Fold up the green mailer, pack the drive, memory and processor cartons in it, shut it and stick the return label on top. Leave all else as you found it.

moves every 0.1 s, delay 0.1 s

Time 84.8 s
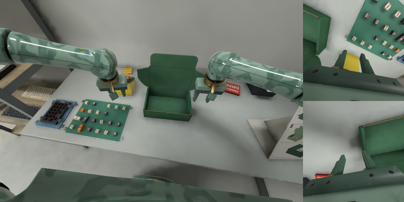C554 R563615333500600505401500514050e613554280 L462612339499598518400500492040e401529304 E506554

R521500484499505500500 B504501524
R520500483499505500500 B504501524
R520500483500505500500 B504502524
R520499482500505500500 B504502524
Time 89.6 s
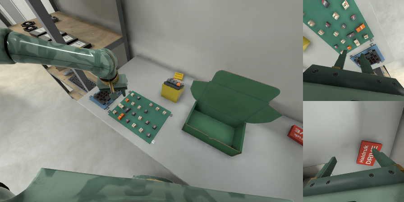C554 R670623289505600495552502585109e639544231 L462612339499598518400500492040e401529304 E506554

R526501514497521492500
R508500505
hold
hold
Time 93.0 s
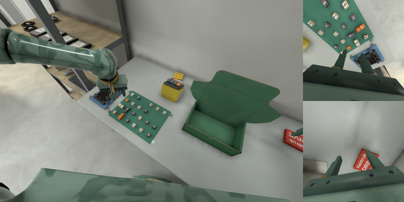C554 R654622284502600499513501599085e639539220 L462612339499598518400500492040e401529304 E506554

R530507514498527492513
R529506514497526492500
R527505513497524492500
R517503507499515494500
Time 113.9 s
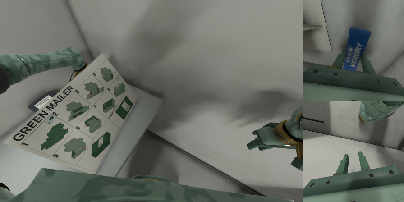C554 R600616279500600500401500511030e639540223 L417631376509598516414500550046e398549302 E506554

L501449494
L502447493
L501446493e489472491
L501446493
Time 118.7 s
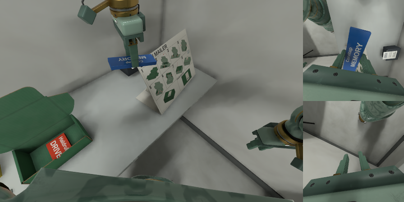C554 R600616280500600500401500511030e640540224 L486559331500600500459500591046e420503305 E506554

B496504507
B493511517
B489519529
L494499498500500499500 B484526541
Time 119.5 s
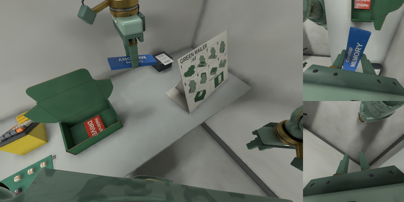C554 R599616279500600500401500511030e642540220 L486559331500600500459500591046e423503306 E506554

B474540563
L501499499 B476538559
B479533552
B482527543
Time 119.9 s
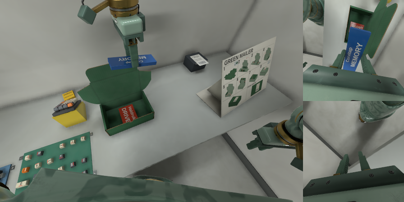C554 R600616279500600500401500511030e642540221 L486559331500600500459500591046e423503306 E506554

B487521532
B493513520
hold
hold
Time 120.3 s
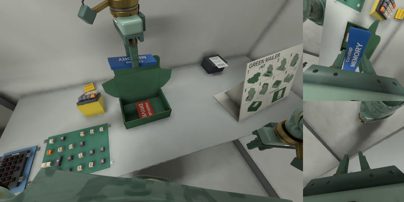C554 R600616279501600500401500511030e640540223 L486559331500600500459500591046e420503304 E506554

hold
hold
hold
hold
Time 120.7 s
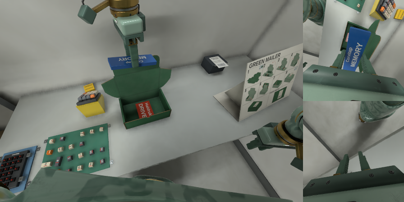C554 R600616279500600500401500511030e639540223 L486559331500600500459500591046e419503304 E506554

hold
hold
hold
L503520499501501498500
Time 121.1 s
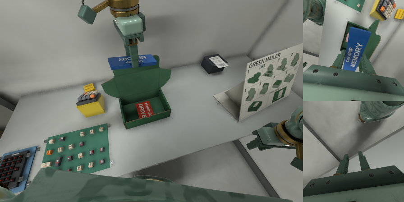C554 R600616279500600500401500511030e639540223 L486559331500600500459500591046e418503304 E506554

L506541499502503496500
L507548499502503495500
L507547498502503495500
L507546498502503495500
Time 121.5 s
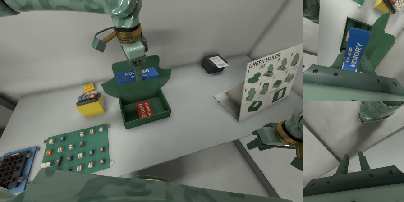C554 R600616279500600500401500511030e639540223 L489576331505600502463500593046e417512307 E506554

L507546498502503495500
L507547499502503495500
L506547499502503495500
L505546499502503495500
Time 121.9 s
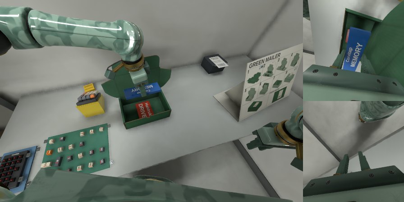C554 R600616279500600500401500511030e639540223 L492597330512599504467500595046e416526311 E506554

L504546500502502496500
L502545502
L500544502
L499543503
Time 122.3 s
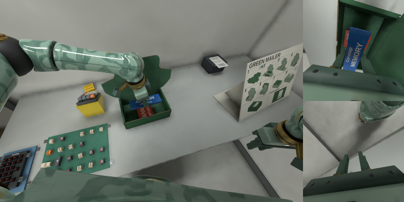C554 R600616279500600500401500511030e639540223 L493617331516599505470500595046e416541311 E506554

L498541503
L499532502
L499521501
L499512500
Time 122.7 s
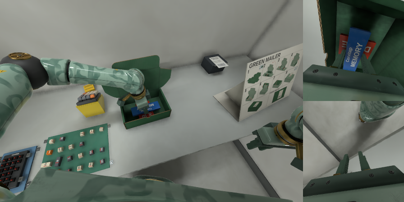C554 R600616279500600500401500511030e639540223 L493633331517598505470500595046e418552311 E506554

L499507500500500500518
hold
hold
hold
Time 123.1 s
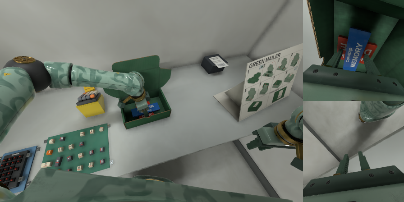C554 R600616279500600500401500511030e639540223 L493635332517598505470500595064e419554310 E506554

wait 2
L501477498
L500455495500499500500
L491453492500494500500
L480462488500487500504e478469495
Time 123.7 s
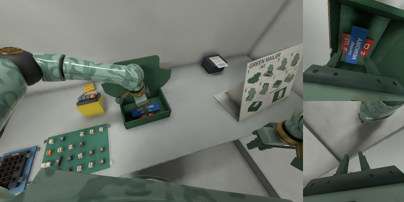C554 R600616279500600500401500511030e639540223 L493623330517598506468500595064e417548311 E506554

L467471485500479500500
L457479481499472500504
L453483480499469500500
L452483480499469501503
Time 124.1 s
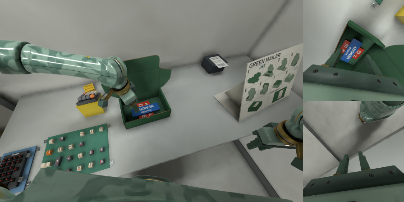C554 R600616279500600500401500511030e639540223 L477612323514598511438500578071e403537306 E506554

L451484482499469501500
L451485486499469500505
L450486493499467500500
L449487499499465501506
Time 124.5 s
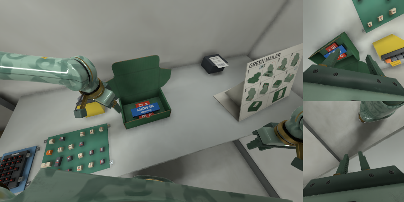C554 R600616279500600500401500511030e639540223 L456605317508598516409501541079e385532292 E506554

L448489506499464501500
L449491513500464501505
L453494520500466501500
L457498526500470500500
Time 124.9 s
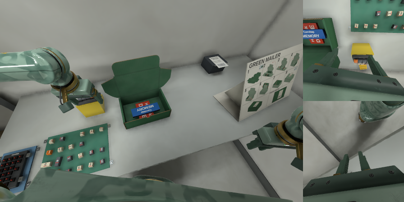C554 R600616279500600500401500511030e639540223 L434600321498598518401500489090e374531277 E506554

L464503534500479500500
L470508539500488501500
L474511543500493501500e510498517
L477513546500494501500
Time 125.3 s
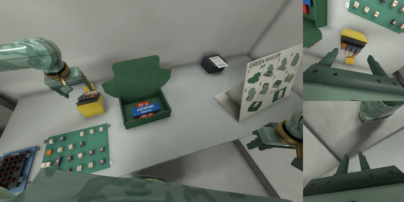C554 R600616279500600500401500511030e639540223 L419603336494599516408500462090e373532276 E506554

L479514548501494501500
L480516547501494500500
L482521544501495500500
L484527540501496501500
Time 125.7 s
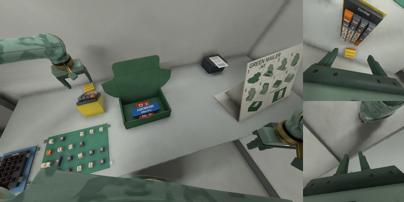C554 R600616279500600500401500511030e639540223 L411610357492599514411500454090e380533286 E506554

L487534536
L490537531
L494524518
L498507506
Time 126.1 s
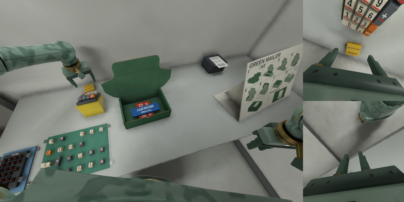C554 R600616279500600500401500511030e639540223 L406624371492599514413499451090e391542297 E506554

L499500500
hold
hold
hold
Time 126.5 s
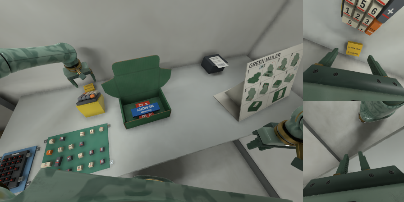C554 R600616279500600500401500511030e639540223 L406625372491598515412500452090e392543298 E506554

L496516502500500500497
L494531504500499500496
L495531505
L497523504501500500500
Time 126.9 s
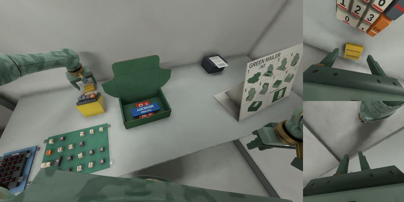C554 R600616279500600500401500511030e639540223 L404633373491599514413499451086e395547300 E506554

L499515502
L500509501500500500461
L500504501
hold
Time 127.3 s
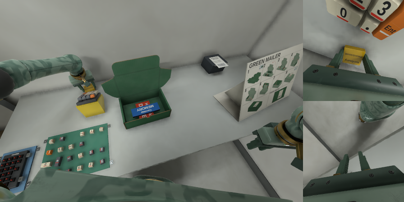C554 R600616279500600500401500511030e639540223 L403639374491599515413500451057e398553301 E506554

hold
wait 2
L500488498e494488497
L501473495e486478494
L502460491e481473490
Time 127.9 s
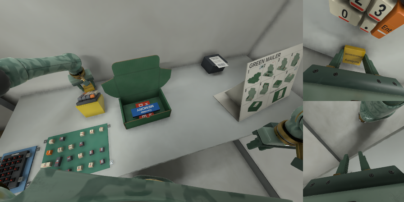C554 R600616279500600500401500511030e639540223 L403636373491598515413500451057e397551301 E506554

L504454487
L507454479
L510460470
L512465464
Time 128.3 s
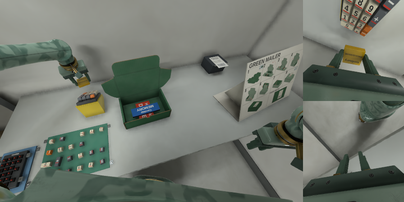C554 R600616279500600500401500511030e639540223 L406617366491598516413500451057e388539295 E506554

L514470461
L517476458499501500500
L520481456499502500500
L521484454499502499500
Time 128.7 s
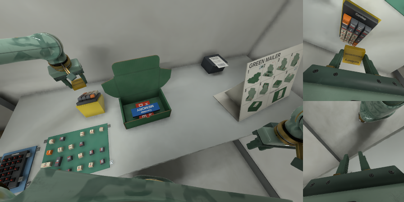C554 R600616279500600500401500511030e639540223 L412605349491598516412500452057e378533283 E506554

L522485454e488493481
L523487456499501500500
L526490459499502500500
L532494465499503500500
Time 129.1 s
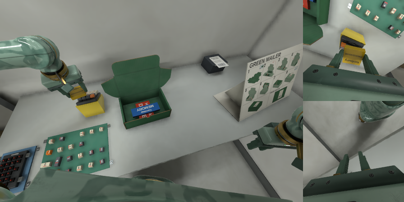C554 R600616279500600500401500511030e639540223 L422599330492598516411500454057e372530275 E506554

L538498473499503500500
L544503481499503500500
L549507486500504500500
L550509491500504499500
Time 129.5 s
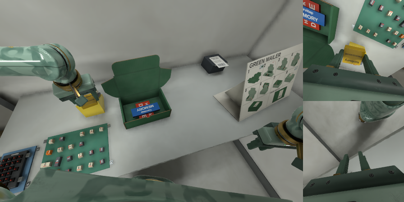C554 R600616279500600500401500511030e639540223 L439599319492598516409499458057e377527281 E506554

L550509495500504499500
L550509501500504499500
L550510506500504499500
L550511510500504499500
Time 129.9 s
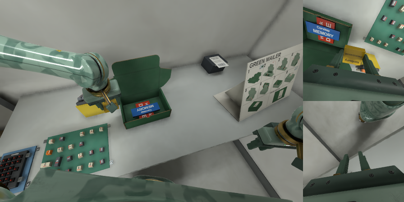C554 R600616279500600500401500511030e639540223 L461603318493598516407500463057e394525299 E506554

L549511514500504499500
L548511516500503499500
L547512517500503499500
L538519515501503499500
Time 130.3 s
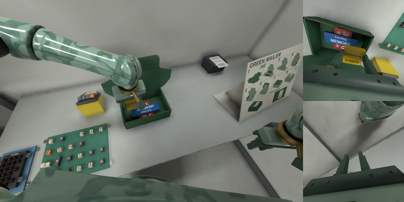C554 R600616279500600500401500511030e639540223 L482609324494599516405499468057e415528311 E506554

L526529513
L515537512
L508540511
L503533507
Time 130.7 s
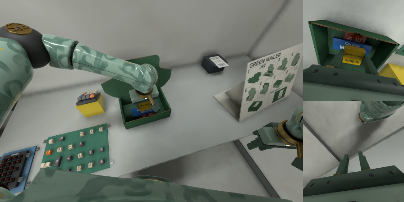C554 R600616279500600500401500511030e639540223 L493623330495599516405500470057e429537315 E506554

L500522502
L499512500
L500507500500500500517
hold
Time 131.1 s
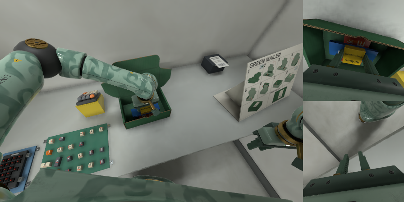C554 R600616279500600500401500511030e639540223 L493631331495598517405500470058e431545315 E506554

hold
hold
hold
hold
R488494516504490503503 L500481498
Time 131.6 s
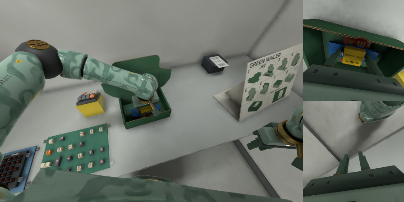C554 R600616279500600500401500511030e639540223 L493632331495598517405500470074e431546315 E506554

R476488533507479507504 L500463497500501500497
R472485538508475508500 L498459497501504499500
R472485538509475508500 L495464496502509499491
R471485538509476508500 L492470494504518497500
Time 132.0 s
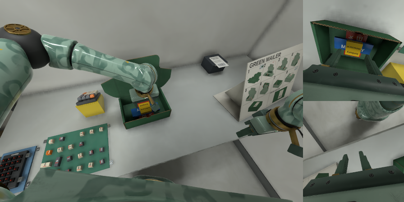C554 R590611293489599509402491480034e639544230 L493618330497598518403502474062e428537314 E506554

R471485537509476508504 L488476493506525496492
R471485537509476508500 L486479493507528495500
R471485537509476508500 L486479493507529494491
R472485536508475508500 L486479492507529495500
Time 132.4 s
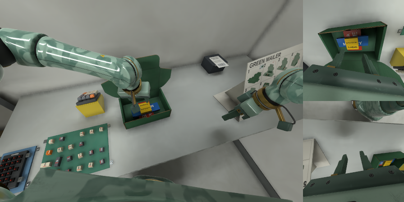C554 R577604309473595514418485444038e636549243 L488607327512596525401509513045e414533311 E506554

R474486533508477508500 L488481492507527495500
R484491520506486505500 L493488495504516497500
R495497506502496501503
R501500500
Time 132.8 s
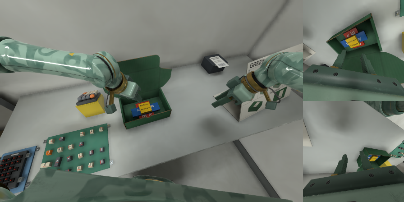C554 R569599321461591514438485423038e632553254 L484601324526593527411513543045e399534303 E506554

L500500500500500500500
hold
R499499499
hold
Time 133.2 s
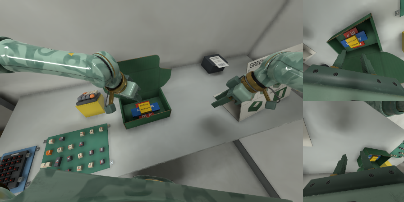C554 R568599321461591514438485423041e632553255 L484601325526593527411513543045e398534303 E506554

hold
hold
hold
B499498504
B498491517
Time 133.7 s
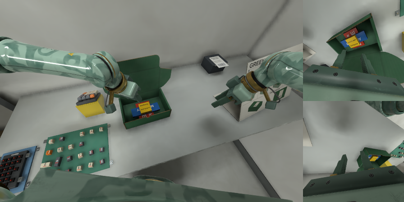C554 R568599321461591514437485423041e632553255 L484601325526593527411513543045e398534303 E506554

B496482533
B495474548
B494469558
B493467563
